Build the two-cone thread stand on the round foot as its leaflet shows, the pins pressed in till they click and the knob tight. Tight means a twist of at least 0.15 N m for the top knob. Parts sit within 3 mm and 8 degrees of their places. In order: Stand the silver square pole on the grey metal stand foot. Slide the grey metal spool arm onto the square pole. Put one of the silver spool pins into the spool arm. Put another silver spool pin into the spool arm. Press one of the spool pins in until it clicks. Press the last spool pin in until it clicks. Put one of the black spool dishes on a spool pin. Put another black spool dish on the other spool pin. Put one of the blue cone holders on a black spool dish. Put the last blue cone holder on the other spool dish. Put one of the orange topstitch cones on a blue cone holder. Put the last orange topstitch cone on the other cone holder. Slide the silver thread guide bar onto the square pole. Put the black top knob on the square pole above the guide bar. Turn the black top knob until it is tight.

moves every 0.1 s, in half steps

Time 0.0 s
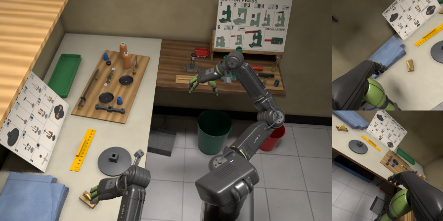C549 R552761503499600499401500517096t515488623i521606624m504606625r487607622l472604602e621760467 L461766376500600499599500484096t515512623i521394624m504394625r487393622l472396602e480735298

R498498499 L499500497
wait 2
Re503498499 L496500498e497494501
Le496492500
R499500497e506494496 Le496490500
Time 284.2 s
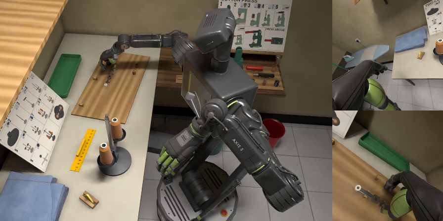C549 R426807594500600500402500519035t515522624i524572625m506572626r490540566l479539560e526760597 L517718386500600500589499546096t515512623i521394624m504394625r487393622l472396602e590705352

R501538494
R501546494
R501546494
R502542496502500501500
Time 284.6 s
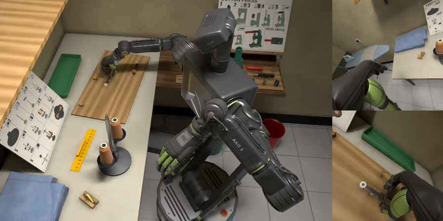C549 R426817593500600500402500519035t515522624i524572625m506572626r490540566l479539560e526763595 L517718386500600500589499546096t515512623i521394624m504394625r487393622l472396602e590705352

R501534498e497504497
R500518500e496498500
Re498500499
hold
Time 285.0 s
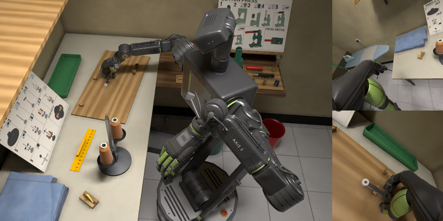C549 R426822593500600500402500519035t515522624i524572625m506572626r490540566l479539560e525764595 L517718386500600500589499546096t515512623i521394624m504394625r487393622l472396602e590705352

R503496499t500504500i500495500m500495500
hold
Rt500504501i500495500m500494500
Rt500503500i500495500m500494500
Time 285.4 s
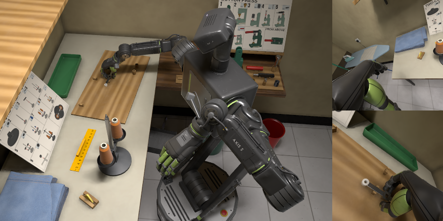C549 R426822593500600500402500519025t515526625i524567625m506566626r490540566l479539560e526764595 L517718386500600500589499546096t515512623i521394624m504394625r487393622l472396602e590705352

Rt500504500i500495500m500494500
Rt500505500i500495500m500499500
Ri500500499m500500499
Rt500502500i500501500
Rt500503499i499496499m500495499r500500499l500500499
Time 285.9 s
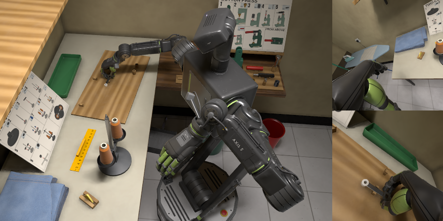C549 R426822593500600500402500519020t515530625i524565625m506565626r490540566l479539560e526764595 L517718386500600500589499546096t515512623i521394624m504394625r487393622l472396602e590705352

Rt500507498i499492499m500492498r500500497l500500497
Rt501510497i499491498m500491497l501500497
Rr500500497
Rr500500497l501501497
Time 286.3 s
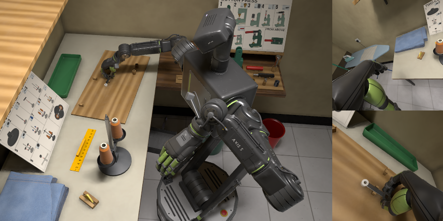C549 R426822593500600500402499519017t515530624i524563626m507563626r490540563l479539557e526764595 L517718386500600500589499546096t515512623i521394624m504394625r487393622l472396602e590705352

Rr500500497
Rr500500497l500500498
Rm499493498r500500497l500500498
Re501528483
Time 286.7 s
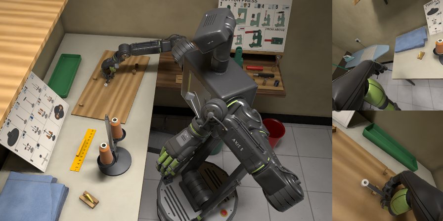C549 R426822593499600500402499519017t515530624i524563626m507563626r490540559l479540554e526764595 L517718386500600500589499546096t515512623i521394624m504394625r487393622l472396602e590705352

Rr500501498l500501498e503556464
R503500497e500568452
R503500497501500498500e495566447
Rr499501499l500501499e491562443
